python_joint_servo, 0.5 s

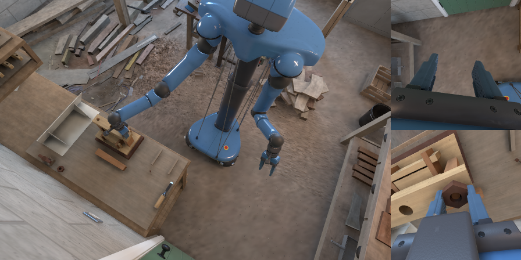R joints 24 52 41 0 -94 168, 656 -467 1061, 0 0 -100, 20 98 0, 39. L joints 34 -5 134 4 -97 133, 419 421 1117, 49 24 -84, -16 -92 -35, 60. Torso joints 831. Base. Camera 938 150 2443, -36 -16 -92, -50 86 5
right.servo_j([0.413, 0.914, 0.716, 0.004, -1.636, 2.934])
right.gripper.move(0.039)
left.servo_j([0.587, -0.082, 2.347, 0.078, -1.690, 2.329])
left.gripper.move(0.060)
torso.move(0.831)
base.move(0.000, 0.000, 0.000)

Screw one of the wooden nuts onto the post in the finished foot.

right.servo_j([0.413, 0.909, 0.726, -0.005, -1.636, 2.926])
right.gripper.move(0.054)
